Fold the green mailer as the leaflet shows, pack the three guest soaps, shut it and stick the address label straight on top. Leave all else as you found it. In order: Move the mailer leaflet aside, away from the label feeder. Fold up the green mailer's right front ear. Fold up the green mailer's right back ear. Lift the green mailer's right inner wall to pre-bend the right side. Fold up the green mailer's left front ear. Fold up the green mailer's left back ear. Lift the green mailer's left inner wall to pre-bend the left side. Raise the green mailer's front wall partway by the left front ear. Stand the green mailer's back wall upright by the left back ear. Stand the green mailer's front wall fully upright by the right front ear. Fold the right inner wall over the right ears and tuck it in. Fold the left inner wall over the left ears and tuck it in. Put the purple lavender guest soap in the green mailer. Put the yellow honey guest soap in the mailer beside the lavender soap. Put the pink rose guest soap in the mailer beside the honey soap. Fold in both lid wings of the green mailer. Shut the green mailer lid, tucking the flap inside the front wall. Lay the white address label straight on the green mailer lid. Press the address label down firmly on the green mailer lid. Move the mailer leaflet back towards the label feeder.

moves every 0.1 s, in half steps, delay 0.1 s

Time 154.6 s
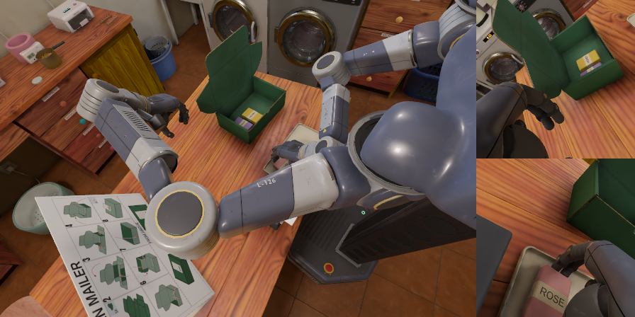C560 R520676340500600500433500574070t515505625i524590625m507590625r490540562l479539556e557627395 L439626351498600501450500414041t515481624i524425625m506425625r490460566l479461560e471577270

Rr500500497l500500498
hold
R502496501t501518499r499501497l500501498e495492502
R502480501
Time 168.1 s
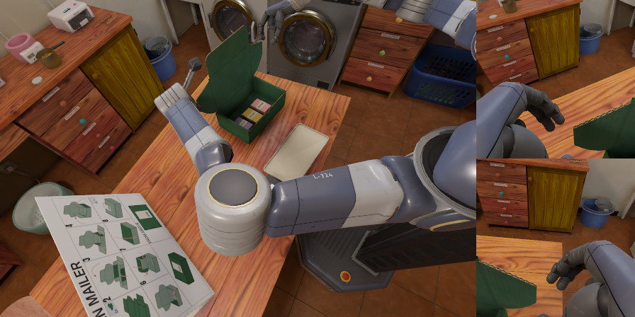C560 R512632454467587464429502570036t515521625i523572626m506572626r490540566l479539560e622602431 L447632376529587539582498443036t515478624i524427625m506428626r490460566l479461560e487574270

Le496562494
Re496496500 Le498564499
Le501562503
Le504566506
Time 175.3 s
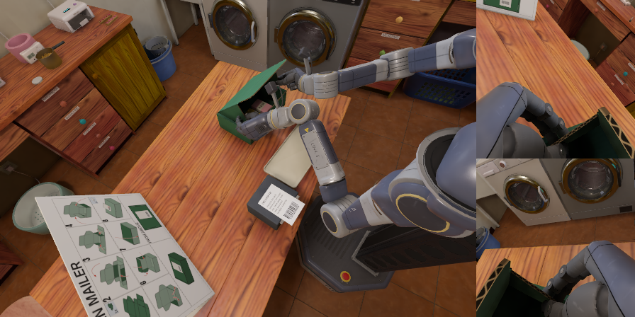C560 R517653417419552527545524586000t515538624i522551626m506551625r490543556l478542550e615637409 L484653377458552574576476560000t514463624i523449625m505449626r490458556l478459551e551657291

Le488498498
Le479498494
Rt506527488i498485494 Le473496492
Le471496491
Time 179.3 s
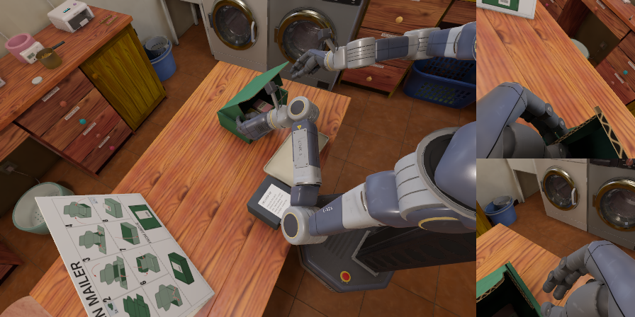C560 R533639412435576498505507600009t515535624i524559626m506559626r490540565l479539558e629625421 L484653377459552575577476559000t514463624i523449625m505449625r490458556l478459551e523648283

R490444464506470479500r500500501l500500501e453448527
R490446464506470479500e453448523
R490446464508470479500e452446520
R490446464508470479500e451446516
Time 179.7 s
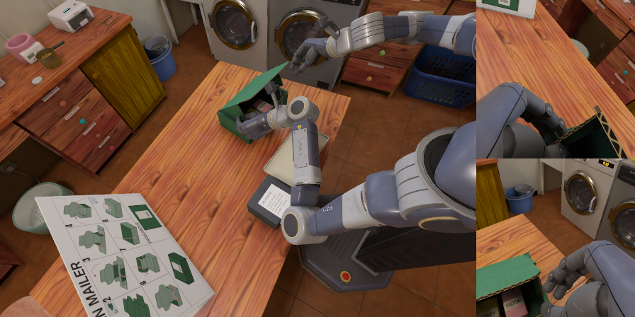C560 R531628404450586489483502599009t515535624i524559626m506559626r490540566l478539559e618613427 L484654377459552575577476559000t514463624i523449625m505449625r490458556l478459551e523648283

R484452468506472479500e455448513
R478462472506472479500
R472472479506470479500
R468478483505470481500
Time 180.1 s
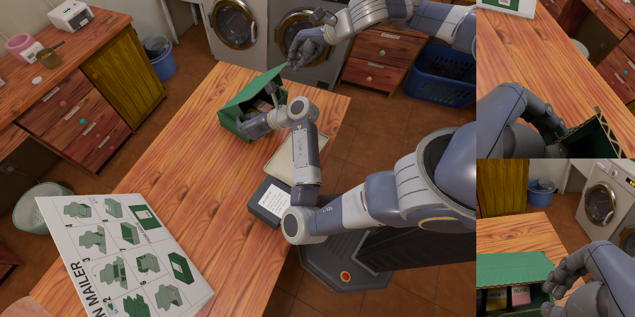C560 R527619398468593484462502592009t515535624i524559626m506559626r490540566l478539559e608603428 L484654377459552575577476559000t514463624i523449625m505449625r490458556l478459551e523648283

R465482485507472481500
R465484485508472479500
R464484482506470479500
R464484482505470481500
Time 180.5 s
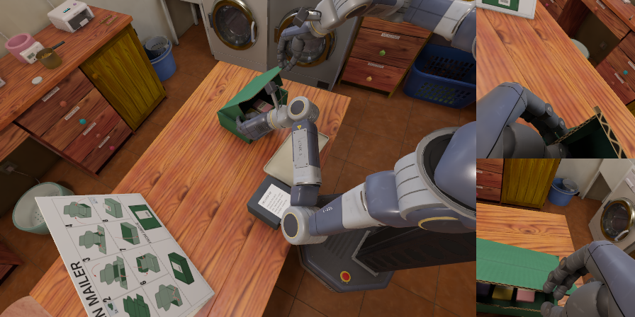C560 R519616395487598484443506582009t515535624i524559626m506559626r490540566l478539559e598595426 L484654377459552575577476559000t514463624i523449625m505449625r490458556l478459551e523648283

R463484484507472481500e461462485
R465484485508472479500e457460479
R467492485507472481500e461472479
R469502486506474483500e464478478
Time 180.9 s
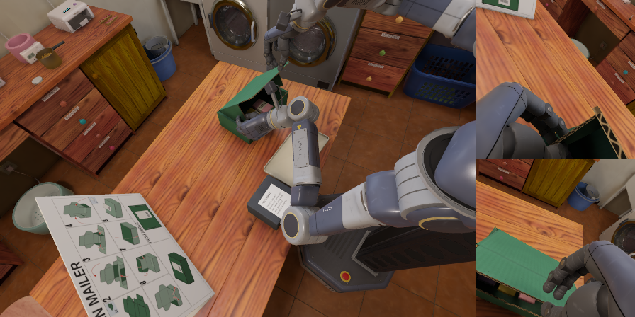C560 R512613391505599488428512568009t515535624i524559626m506559626r490540566l478539559e589587422 L484654377459552575577476559000t514463624i523449625m505449625r490458556l478459551e524648283

R478518491504482489500
R488534498
R503542499504500506500
R510536495510500512500
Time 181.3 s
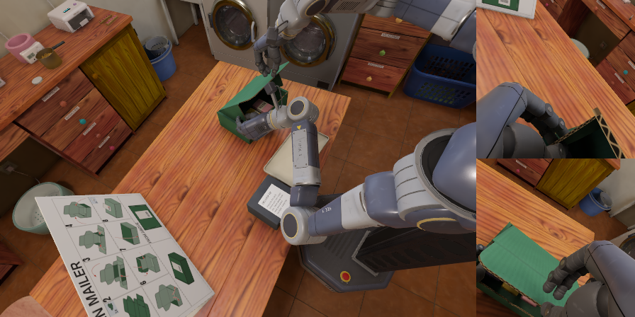C560 R509620390510599492423513562009t515535624i524559626m506559626r490540566l478539559e587589420 L484654377459552575577476559000t514463624i523450625m505449625r490458556l478459551e523648283

R516532491516500519500
R518532487519502524500
R515528489519500524500t500503500
R511524494516500521500t500505500e518512509
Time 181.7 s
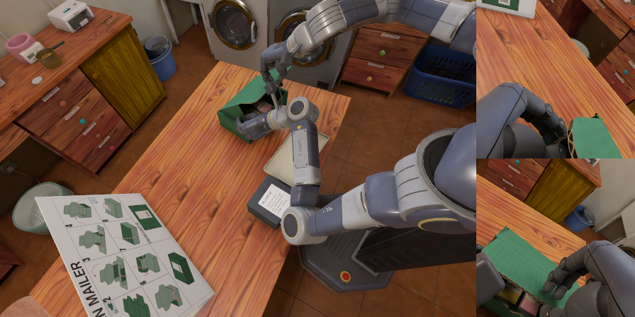C560 R511626388494600505422492562012t515532625i524559626m506558625r490540566l478539559e591594422 L484654377459553575577476559000t513463624i523450625m505449625r490458556l478459551e523648284

R510522495513500516500
R510522497511500515500t500506499 Lt503475489i498507497m499516490
R507518498507502509500t500507498
R504512501503502503500t500508498m500502502
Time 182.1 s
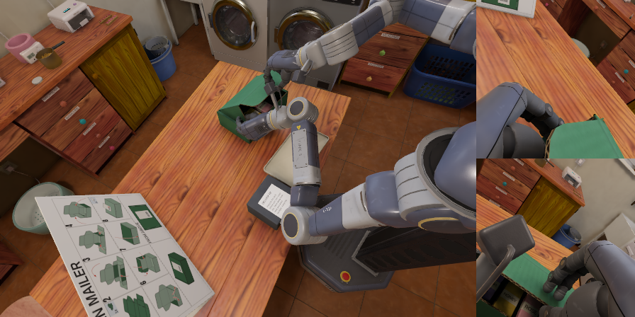C560 R512629387483598513424478561012t515531626i524559626m506557624r490540566l478539559e593595423 L484654377459553574577476559000t513463624i523449625m507449626r490458556l478459551e523648283

Rt500509498
Rt500510497 Lm498515491
Lt503477491i499506498m498513492
Rt500511497m500503503 Lt501490497i500503499m499506497
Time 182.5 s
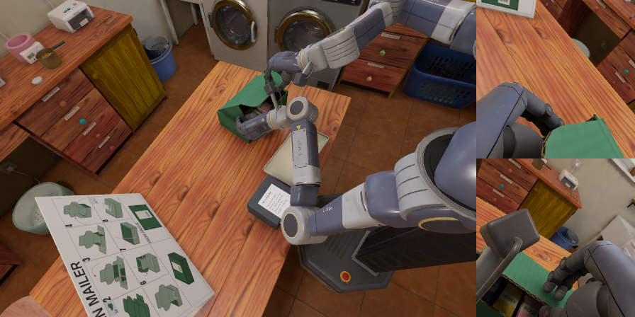C560 R512629387482597514424478561012t515531625i524559626m506557624r490540566l478539559e593595423 L484654377459553574577476559000t513463624i523449625m505449626r490458556l478459551e523648284

Rt500512497 Lt501500500i500500499m502500500
Rt500512496 Lt501502500i500498500m502499500
Rt501512496m501503503 Lt500503500i500497500m501498500
Rt501511496 Lt500504500i500497500m501497499
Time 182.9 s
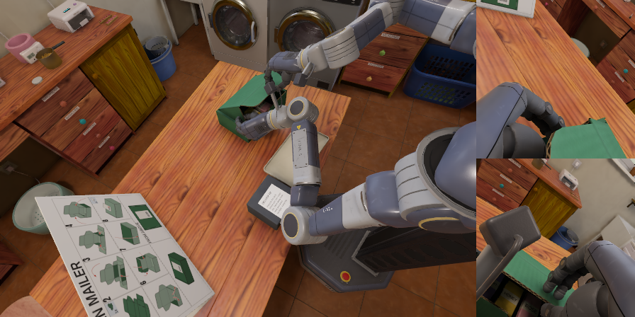C560 R512629388483597514424478561009t515535624i524559626m506560626r490540566l478539559e593596423 L484654377460553575577475559004t513465624i523447625m507446626r490458556l478459551e523648283

Lt501507500i500490500m501488499r500502502l500501502
Lt501504500m500489498r500502506l500501503
Rm500499500 Lt501502500m499491498l501503504
Ri500499499 Lt501500500m499499500l501501505
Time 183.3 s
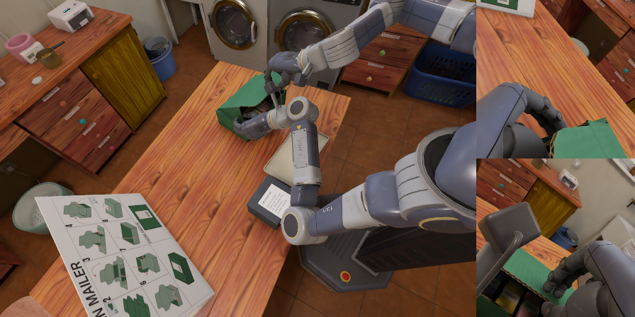C560 R512629388483597514424478561009t515536624i524559626m507561627r490540566l478539559e593596423 L484654377460553575577475559020t514470624i523437625m507434624r490460561l478460554e523648283

Lm499502501r500500502
Rt500509497m500498499 Lm500503501r500500502l500500503
Rt500508498i500499500 Lr500500502
Rm499497499 L516498487r500500502l500500502
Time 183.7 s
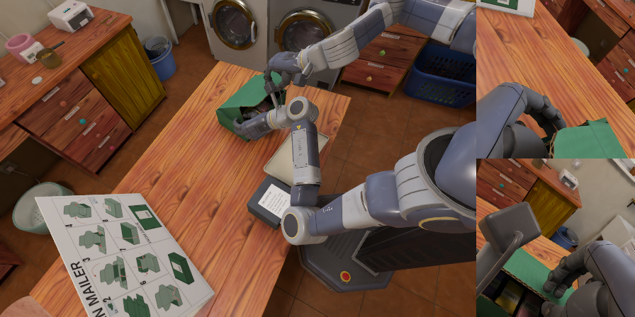C560 R512629388483597514424478561009t515536624i524559625m507561626r490540566l478539559e593596423 L484654377460553575577475559019t515470624i523437625m506436625r490460564l479461559e523648283

Ri500498500m499496499 L537494469500498500500r500500502e522514483
L536492456496504505500e531518463
Rt501508498m500496499 L515494450492516510500e538516440
Rm500495499 L493494450489524511500e535510426
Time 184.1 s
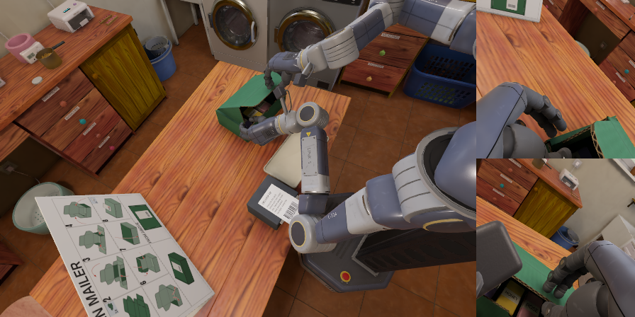C560 R512629388483598514424478561009t515536624i524559626m506561626r490540566l478539559e593596423 L490653369462554575581480556019t515470624i523437625m507436625r490460566l478461560e530651275

L477492453489528513500e519498422
L474484462486532514500e491482428
Rt501508498m500494498 L475474476485532516500e466470442
L479454498485530516500e444462472
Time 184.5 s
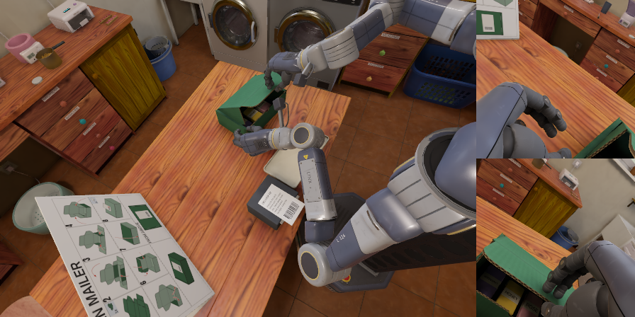C560 R512630388483597514424478561009t515535624i524558625m506560626r490540566l478539559e593596423 L485650361473558577593494537019t515470624i523437625m507436625r490460566l478461560e529648260

Rt501508498 L481432521486530514500e425456501
Rm499494497 L485418533486530514500e416448519
L488416536485530516500e414440523
Rm499493497 L488416538485532516500e419430521
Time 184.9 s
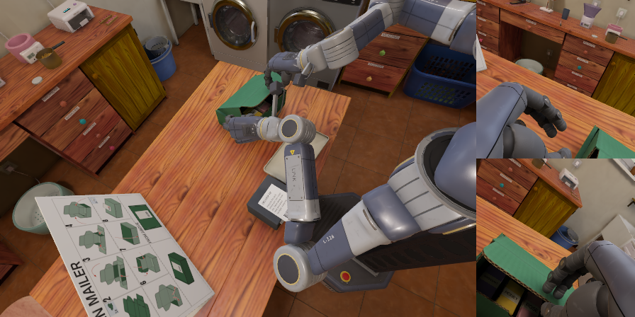C560 R512630388483598514424478561009t515535625i524558625m506560626r490540566l478539559e593596423 L482634367484564575599508514019t515470624i523437625m507436625r490460566l478461560e512637262

L488416538486532514500e426426519
Rt501508497i499500499 L488442536488532515500e446436512
Rm500494497 L488480536488530515500
L488508536488530515500
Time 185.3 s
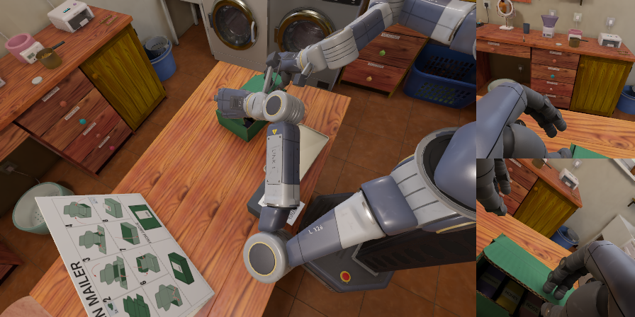C560 R512630388483598514424478561009t515535624i523558625m506559625r490540566l478539559e593596423 L479622375494571570598519489019t515470624i523437625m507436625r490460566l478461560e500623265

L488520536488532515500
Rt501507498i501502501m500495498 L489526534485532516500
R503500499t501506498i500501500m500497498 L489526534485530516500e478464507
Rt501510497i500498499m500495498r500500498l501500498 L490528537486530514500e477460510
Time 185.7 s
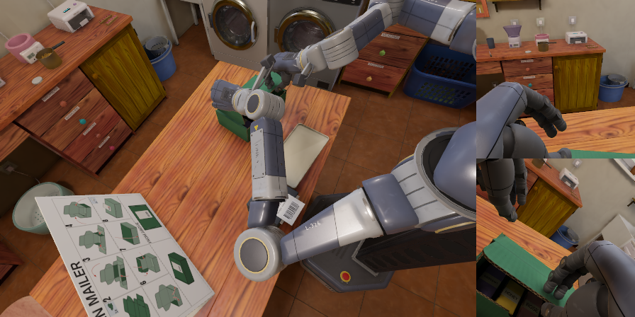C560 R512630388483598514424478561010t515535624i523559625m506560625r490540566l478539559e593596423 L476628383502578562589527464019t515470624i523437625m507436625r490460566l478461560e496616265

Rt501513496i499495498m500493497r500500497 L488528538488532515500e479458516
Rt502515495i499494498m500492497l501500497 L490526537488532515500
Rt502516494m499491496r500500497 L491526535486530514500
Rr500500497l500500498 L490526537485530516500
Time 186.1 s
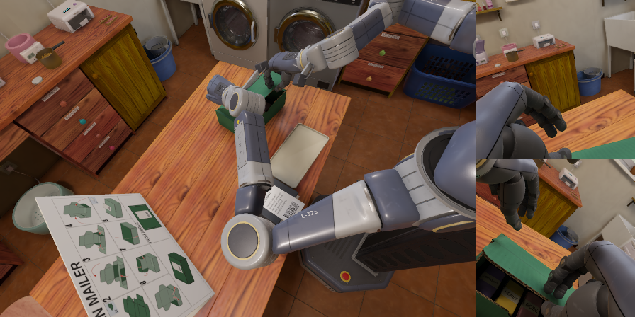C560 R512630388483598514424478562008t515536624i523558624m506560625r490540563l479539556e593596423 L474634391507585553574531441019t515470624i523437625m507436625r490460566l478461560e491606270

Rr500500497l500500498 L488526536485530516500
Rr500500497l500501498 L490526537486532514500
L490526537488532515500
Rt502516494m500490496r500501497l500501498 L488524536487530517500
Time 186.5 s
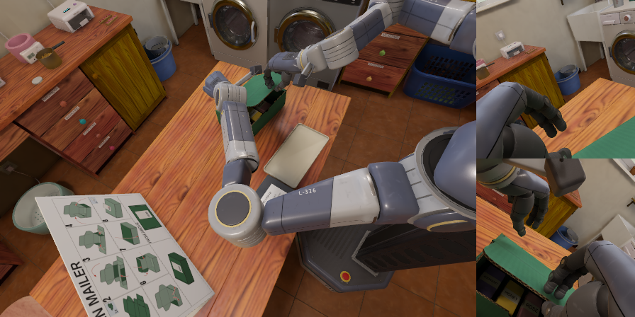C560 R512630388483597514424478561007t515536624i523558624m506560625r490540559l479540554e593596423 L471641399508591542554531422019t515470624i523437625m507436625r490460566l478461560e487595279

L490524537485530516500
L492526538485532516500
Rr499501499l500501498 L492526538488532515500
L492526538488532515500
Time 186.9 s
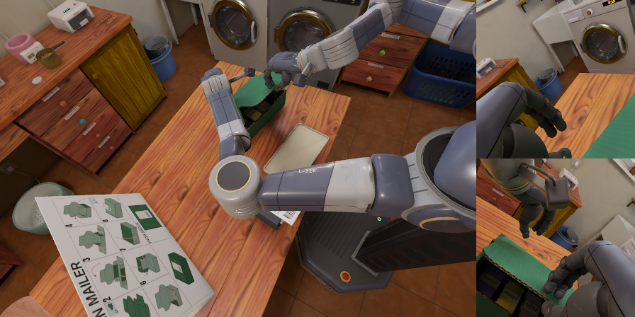C560 R512630388483597514424478561007t515536624i523558624m506560625r490541557l478541552e593596423 L468646408506595530531527409019t515470624i523437625m507436625r490460566l478461560e488597292

L493526536485532516500
Rt501515495r500502499 L495530536485530516500
L495532536487530517500
L504542529491522512500
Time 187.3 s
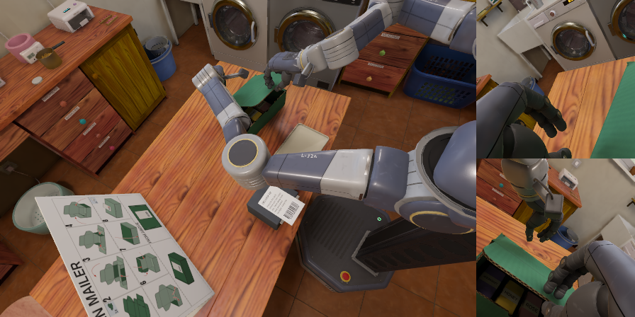C560 R512630388483597514424478561007t515536624i523557624m506559625r490543556l478542551e593596423 L466653416501598519506519402019t515470624i523437625m507436625r490460566l478461560e494601309

L516554519
Rt501514495i500496499m500492497 L525546503
L528522487e491508479
R503512497506500507500t501513496i500497499 L523504485
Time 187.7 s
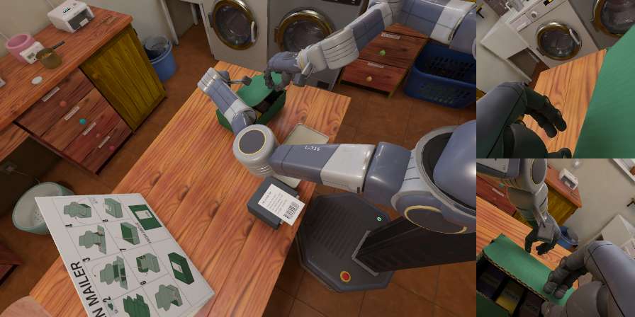C560 R512630388483598514424478561007t515536624i523557624m507559625r490543556l478542551e593596423 L470662417500598517502517402017t513468624i523437625m507436625r490460566l478461560e496605311

R506526496516500519500
R508536497520500525500t500512496i500499500m499495498 L508502495t505505501
R505540498520500525500i500501500m499497499e505522498 Lt506506502
R502536501520502525500t501512496m500499500e500518496 Lt507507502
